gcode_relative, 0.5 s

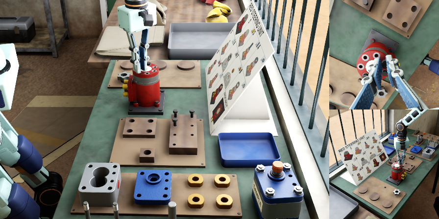R 465 26 976, 0 0 -100, -88 -48 0, 12. Base. Camera 314 -1095 1527, 16 83 -53, 98 -21 -2

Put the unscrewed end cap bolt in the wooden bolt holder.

G91 G1 X0.4 Y0.0 Z29.6 A0.0 B0.0 C0.0 S6.9
